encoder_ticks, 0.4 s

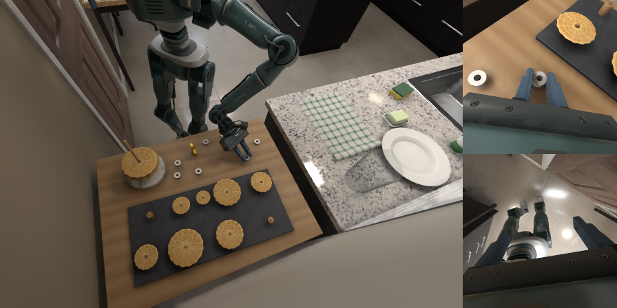R joints -15 134 55 138 -39 77 -110, 234 -169 364, 0 0 -100, 0 -100 0, 110. L joints 56 80 -106 111 19 -82 -41, 309 551 19, 17 75 -64, 97 -23 -1, 24. Torso joints 492. Base. Camera 709 637 758, -45 -17 -88, -47 88 7
1877,3568,2672,3622,1604,2930,796,110,2685,2960,839,3313,2259,1115,1585,24,492,0,0,2048

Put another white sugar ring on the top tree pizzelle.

1876,3569,2672,3621,1604,2930,795,110,2739,2984,892,3444,2252,1050,1462,21,492,0,0,2048
